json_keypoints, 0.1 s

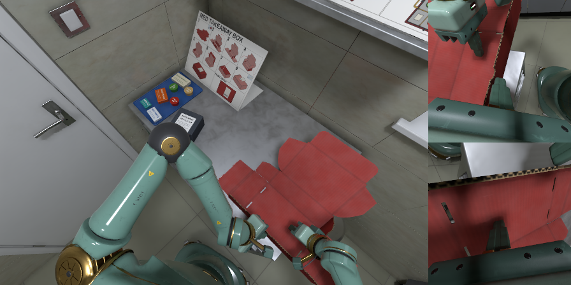R 427 -186 866, 24 40 -88, 14 89 44, 0. L 349 -93 913, 28 -48 -83, -89 21 -41, 0. Base. Camera 253 7 1670, 38 26 -89, 51 -86 -4
{"right": {"points": [398.3, -234.2, 972.3, 425.6, -195.1, 861.7, 428.5, -177.4, 870.5]}, "left": {"points": [315.5, -35.4, 1012.6, 339.9, -90.4, 908.4, 357.7, -94.6, 916.7]}, "base": [0.0, 0.0, 0.000]}

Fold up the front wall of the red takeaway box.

{"right": {"points": [397.9, -233.5, 962.8, 423.7, -195.4, 851.5, 426.6, -177.6, 860.1]}, "left": {"points": [343.5, -44.0, 1016.4, 368.2, -97.0, 911.1, 386.3, -101.2, 919.4]}, "base": [-0.1, 0.0, 0.000]}
